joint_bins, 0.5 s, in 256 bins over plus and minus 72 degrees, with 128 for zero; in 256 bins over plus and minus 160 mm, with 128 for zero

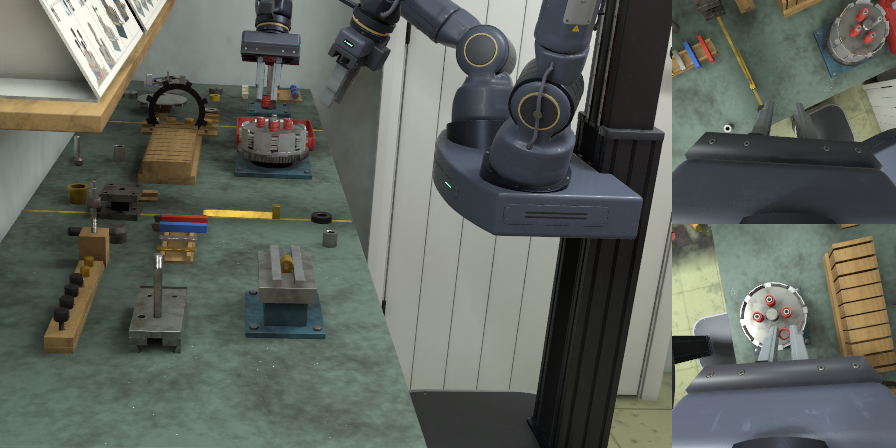R joints 27 51 62 89 -42 59 -42, 522 -50 131, 7 50 -86, 99 -13 0, 16. L joints -27 0 -29 114 -7 44 -33, 428 237 194, 36 -22 -91, -51 -86 1, 30. Torso joints 504. Base. Camera 606 1759 507, -12 -94 -33, -99 11 7

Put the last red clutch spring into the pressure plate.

127 129 129 130 128 129 124 0 128 128 128 128 128 128 128 69 128 128 128 128
